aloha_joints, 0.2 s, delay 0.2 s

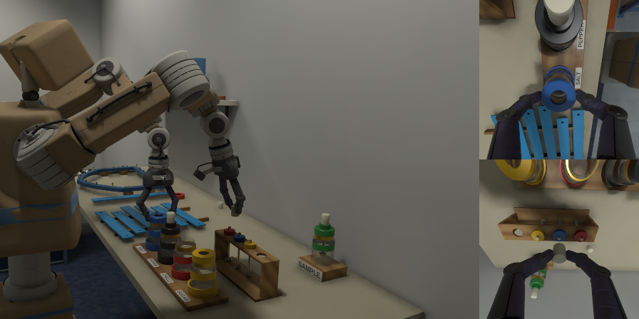R joints 129 21 -121 97 -64 16 75, 482 -211 191, 29 0 -96, 1 100 0, 15, tips 0 -16 144, 0 16 145. L joints 128 -11 -127 95 -42 32 -160, 357 30 112, 0 -1 -100, -100 -4 0, 47, tips 0 31 144, 0 -32 145. Torso joints 486. Base. Camera -79 -1191 527, 49 85 -18, 87 -49 4
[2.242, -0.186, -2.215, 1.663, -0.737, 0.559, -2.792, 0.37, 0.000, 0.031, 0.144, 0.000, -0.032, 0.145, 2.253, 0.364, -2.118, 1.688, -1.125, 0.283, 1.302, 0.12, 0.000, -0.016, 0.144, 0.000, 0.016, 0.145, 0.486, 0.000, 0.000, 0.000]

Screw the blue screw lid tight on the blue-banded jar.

[2.233, -0.199, -2.227, 1.657, -0.733, 0.559, -2.814, 0.26, 0.000, -0.008, 0.126, 0.000, 0.023, 0.113, 2.254, 0.363, -2.118, 1.686, -1.126, 0.285, 1.300, 0.00, 0.000, 0.022, 0.121, 0.000, -0.037, 0.095, 0.486, 0.000, 0.000, 0.000]
